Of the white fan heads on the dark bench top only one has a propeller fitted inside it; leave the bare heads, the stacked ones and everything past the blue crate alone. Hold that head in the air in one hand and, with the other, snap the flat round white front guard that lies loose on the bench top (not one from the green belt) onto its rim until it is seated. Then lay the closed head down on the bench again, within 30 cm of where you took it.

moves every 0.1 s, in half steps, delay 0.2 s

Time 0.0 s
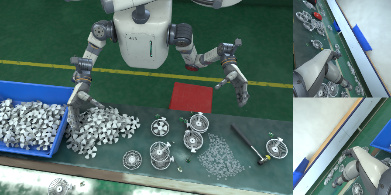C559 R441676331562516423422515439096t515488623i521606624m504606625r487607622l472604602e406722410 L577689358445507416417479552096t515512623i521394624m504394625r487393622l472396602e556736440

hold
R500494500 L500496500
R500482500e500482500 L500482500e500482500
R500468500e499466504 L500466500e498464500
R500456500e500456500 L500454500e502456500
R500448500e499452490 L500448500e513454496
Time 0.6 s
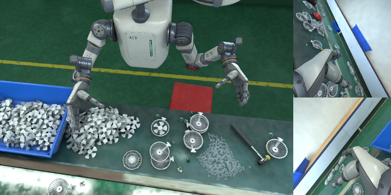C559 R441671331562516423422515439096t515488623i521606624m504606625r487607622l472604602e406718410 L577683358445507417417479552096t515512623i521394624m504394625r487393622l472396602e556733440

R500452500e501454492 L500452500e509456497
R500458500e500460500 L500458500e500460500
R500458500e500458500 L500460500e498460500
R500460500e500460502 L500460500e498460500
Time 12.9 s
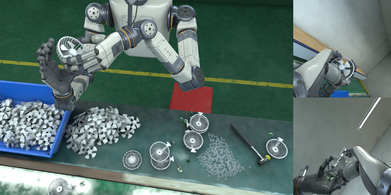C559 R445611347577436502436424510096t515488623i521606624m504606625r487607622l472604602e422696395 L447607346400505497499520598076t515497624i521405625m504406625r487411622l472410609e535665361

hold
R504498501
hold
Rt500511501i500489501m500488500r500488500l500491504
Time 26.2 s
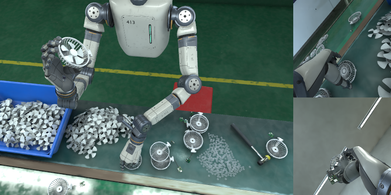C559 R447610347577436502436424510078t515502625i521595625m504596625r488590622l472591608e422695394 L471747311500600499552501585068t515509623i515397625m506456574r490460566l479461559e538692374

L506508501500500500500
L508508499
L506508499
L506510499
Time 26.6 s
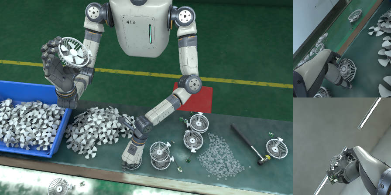C559 R447610347577436502436424510078t515502625i521595625m504596625r488590622l472591608e422695394 L473749311500600500552501586068t515509624i515397625m506456574r490460566l479461559e538692374

L506510501e505496497
L504510501e503496496
L502508498e498500500
L500508500
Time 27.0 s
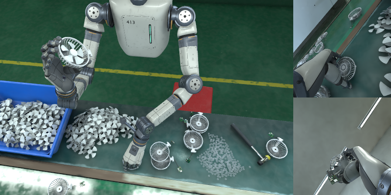C559 R447610347577436502436424510078t515502625i521595625m504596625r488590622l472591608e422695394 L474751311500600500552501586068t515509624i515397625m506456574r490460566l479461559e539692374

L498508500
L500500500
Lt501498501i501500500
hold
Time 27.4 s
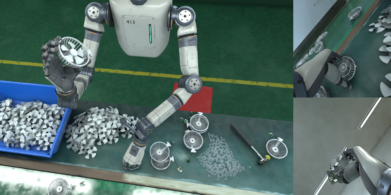C559 R447610347577436502436424510078t515502625i521595625m504596625r488590622l472591608e422695394 L474751311500600500552500586068t514510623i514397625m506456574r490460566l479461559e539692374

hold
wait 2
Lt501499500
hold
hold
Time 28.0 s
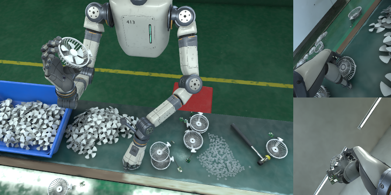C559 R447610347577436502436424510078t515502625i521595625m504596625r488590622l472591608e422695394 L474751311500600500552500586067t515509624i515398625m506456574r490460566l479461559e539692374

hold
L500502500
hold
Lt501498500
Lt501497500
Lt501496500
L498502500
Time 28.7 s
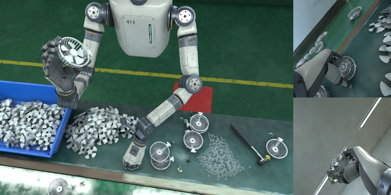C559 R447610347577436502436424510078t515502625i521595625m504596625r488590622l472591608e422695394 L474751311500600500552500586066t516507623i515397625m506456574r490460566l479461559e539692374

hold
hold
Lt500498501
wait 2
Lt500490502i500508501
Lt500492501
Lt500493500
Li500505500
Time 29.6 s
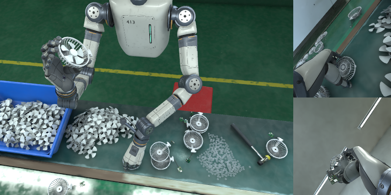C559 R447610347577436502436424510078t515502625i521595625m504596625r488590622l472591608e422695394 L474751311500600500552500586061t515505624i515403625m506456574r490460566l479461559e539692374

Lt500494500i500505500
L502502500t500493500
Lt500493501r500500499
Lt500490501i500507501m500500497r500500497l500500498
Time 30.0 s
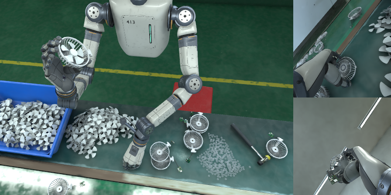C559 R447610347577436502436424510078t515502625i521595625m504596625r488590622l472591608e422695394 L474751311500600500552500586057t515502624i515406625m506456574r490460566l479461559e539692374

hold
Lt499489501i500509501m500500497r500500497l501500497
Rr501492500 Lm500500497r500500497
Lm500500497l501499498
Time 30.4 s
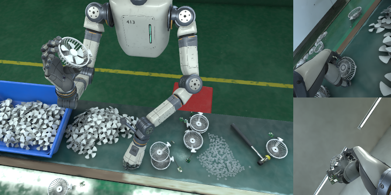C559 R447610347577436502436424510078t515502625i521595625m504596625r488590622l472591608e422695394 L474751311500600500552500586056t515502624i515406625m506456571r490460563l479460556e539692374

Lm500500497r500500497l500500498
L500498500500500500500
L500492500m500500497r500500497l500500498
L500482498
L500468498
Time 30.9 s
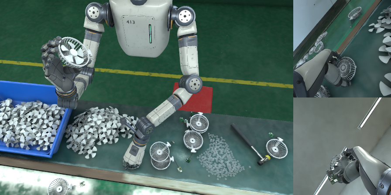C559 R447610347577436502436424510078t515502625i521595625m504596625r487589622l472591608e422695394 L474751311500600500552500586055t515501624i515406625m506456568r490460560l479460555e539692374

L500454500t501489501m500499498r500499499l500499499
L502436502
L504424503500500502500
L509414505501498506500t501490501r500499499
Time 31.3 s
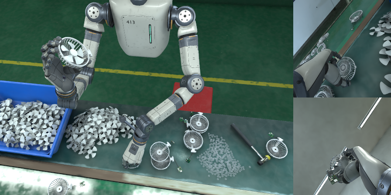C559 R447610347577436502436424510078t515502625i521595625m504596625r487589622l472591608e422695394 L474741311500600500552500586056t515501624i515406625m506455565r490459558l478459553e542690373

L517410511501498510500
L524404514500498512500
L528398518502498516500e551470497
L527400520502498516500
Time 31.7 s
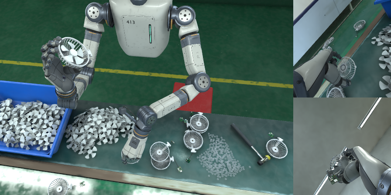C559 R447610347577436502436424510078t515502625i521595625m504596625r487589622l472591608e422695394 L477723313494600499550504586056t515501624i515406625m506455564r490459558l478459553e549685372

L530396519501498518500
L530396519501498518500
L525398520502498516500
L519398521502498516500
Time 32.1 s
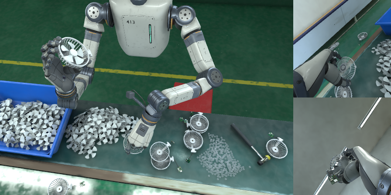C559 R447610347577436502436424510078t515502625i521595625m504596625r487589622l472591608e422695394 L483698317479598499547511587056t515501624i515406625m506455564r490458558l478459553e559679372

L513398520502498516500
L509396522502498514500
L505394523502498512500
L500396524502498512500
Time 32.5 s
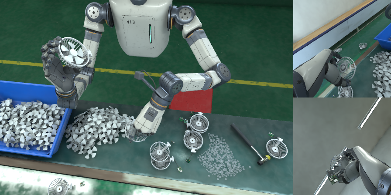C559 R447610347577436502436424510078t515502625i521595625m504596625r487589622l472591608e422695394 L486678321469595499545515588056t515501624i515406625m506455564r490458558l478459553e563672370

L498398524500498514500
L501396522500498514500
L501398522502498514500
L500398524502498514500
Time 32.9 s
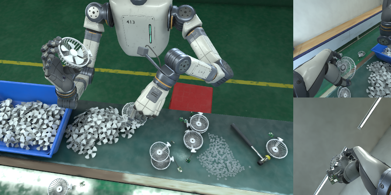C559 R447610347577436502436424510078t515502625i521595625m504596625r487589622l472591608e422695394 L486652327458591499541520589056t515501624i515406625m506455564r490458558l478459553e561662367

L496396524500498516500
L490398525499496518500
L480400525501496520500e479446493
L470404526502496525500
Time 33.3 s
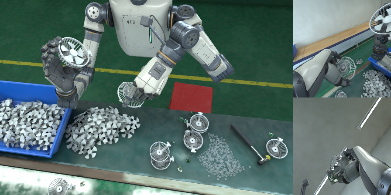C559 R447610347577436502436424510078t515502625i521595625m504596625r487589622l472591608e422695394 L484630333447585498536524590056t515501624i515406625m506455564r490458558l478459553e557651364

L462412527502496529500
L453416529500496528500
Rt501554487i499468499r502492500 L449424531501496522500
L443434532500498514500
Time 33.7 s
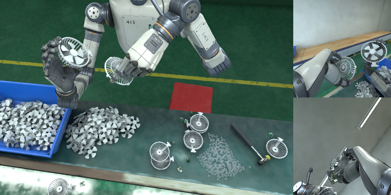C559 R447610347577436502436424510078t515502625i521595625m504596625r487589622l472591608e422695394 L477611338433575498529529591056t515501624i515406625m506455564r490458558l478459553e550641363

L441446532499498508500
L451462527499498504500
L467476521
L482488510
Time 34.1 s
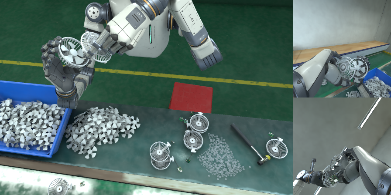C559 R447610347577436502436424510078t515502625i522595625m504596625r487589622l472591608e422695394 L464598344427568496525532592056t515501624i515406625m506455564r490458558l478459553e540631364

hold
L500500500
hold
hold
